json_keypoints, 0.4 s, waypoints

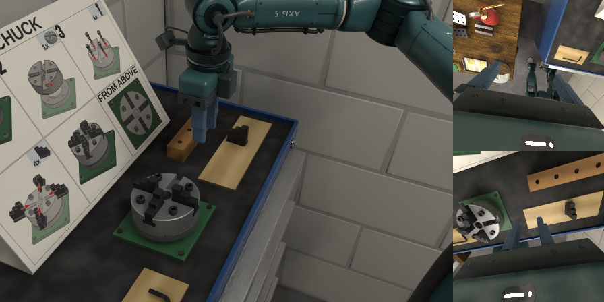R 492 -286 107, 0 1 -100, 1 -100 -1, 34. L 435 259 286, 0 0 -100, 0 -100 0, 110. Base. Camera 245 276 552, 27 -73 -63, -92 -38 6
{"right": {"points": [491.4, -287.2, 226.8, 491.7, -259.6, 107.0, 492.2, -313.1, 106.6]}, "left": {"points": [435.1, 258.9, 405.8, 435.2, 193.8, 285.9, 435.2, 323.8, 285.8]}, "base": [0.0, 0.0, 0.000]}

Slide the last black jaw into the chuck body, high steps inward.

{"right": {"points": [467.9, -393.5, 211.3, 467.8, -366.2, 91.4, 468.3, -419.8, 91.2]}, "left": {"points": [435.0, 259.0, 405.5, 435.1, 194.0, 285.4, 435.1, 324.0, 285.5]}}
